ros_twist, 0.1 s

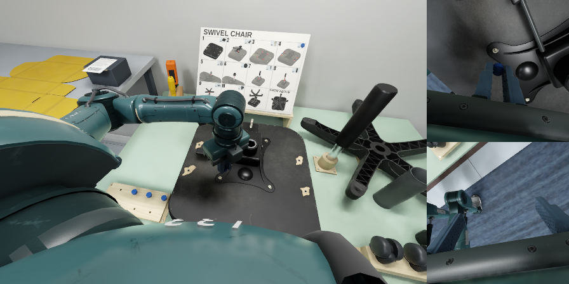R 267 -422 251, -1 0 -100, 0 -100 0, 110. L 363 167 153, 0 0 -100, 91 -42 0, 16. Base. Head 32 48. Camera 96 41 586, 57 35 -74, 52 -85 0

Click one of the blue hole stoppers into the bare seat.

right_twist: {linear: {x: 0.000, y: 0.000, z: 0.000}, angular: {x: 0.00, y: 0.00, z: 0.00}}
right_gripper: {position: 0.110}
left_twist: {linear: {x: 0.095, y: -0.222, z: 0.005}, angular: {x: 0.00, y: 0.00, z: 0.00}}
left_gripper: {position: 0.000}
cmd_vel: {linear: {x: 0.000, y: 0.000}, angular: {z: 0.00}}
head: {pan: 0.00, tilt: 0.00}
